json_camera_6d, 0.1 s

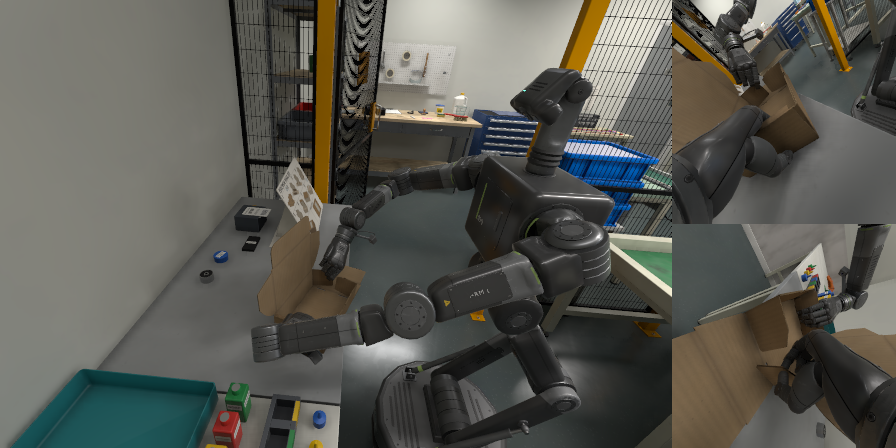R -32 183 1039, -51 74 43, -2 49 -87, 0, tips 18 36 106, 19 50 108, 7 45 63, -10 43 56, -22 42 51. L -82 330 840, 5 73 68, -38 65 -66, 9, tips 14 -37 122, 19 -60 124, 5 -61 124, -11 -61 120, -26 -66 109. Base. Camera 1523, 5 -87 -49
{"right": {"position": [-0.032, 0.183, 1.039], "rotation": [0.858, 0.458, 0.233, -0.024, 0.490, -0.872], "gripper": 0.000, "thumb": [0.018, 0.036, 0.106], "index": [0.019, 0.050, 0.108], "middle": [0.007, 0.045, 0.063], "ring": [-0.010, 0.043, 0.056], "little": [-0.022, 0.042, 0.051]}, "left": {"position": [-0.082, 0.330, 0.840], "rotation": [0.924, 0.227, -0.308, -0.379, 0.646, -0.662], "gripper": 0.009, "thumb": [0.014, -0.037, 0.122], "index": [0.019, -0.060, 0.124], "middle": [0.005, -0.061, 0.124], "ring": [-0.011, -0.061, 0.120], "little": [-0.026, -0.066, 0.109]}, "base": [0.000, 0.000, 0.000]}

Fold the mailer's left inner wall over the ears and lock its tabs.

{"right": {"position": [-0.031, 0.184, 1.040], "rotation": [0.859, 0.447, 0.249, -0.007, 0.497, -0.868], "gripper": 0.000, "thumb": [0.019, 0.051, 0.096], "index": [0.022, 0.038, 0.100], "middle": [0.007, 0.044, 0.063], "ring": [-0.010, 0.043, 0.056], "little": [-0.021, 0.041, 0.051]}, "left": {"position": [-0.076, 0.330, 0.840], "rotation": [0.945, 0.200, -0.257, -0.324, 0.665, -0.673], "gripper": 0.000, "thumb": [0.018, -0.066, 0.109], "index": [0.020, -0.042, 0.116], "middle": [0.004, -0.054, 0.120], "ring": [-0.011, -0.054, 0.118], "little": [-0.026, -0.064, 0.109]}, "base": [0.000, 0.000, 0.000]}
